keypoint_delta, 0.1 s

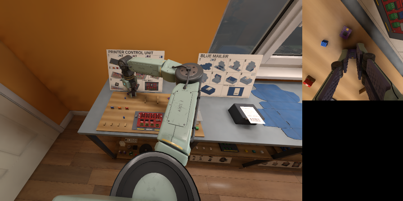R -139 532 540, 0 100 0, 71 0 70, 15. Base. Head 4 48. Camera 568, 0 74 67, 100 0 0

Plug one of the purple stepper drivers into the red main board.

R501491498510500510490500490 B500500500
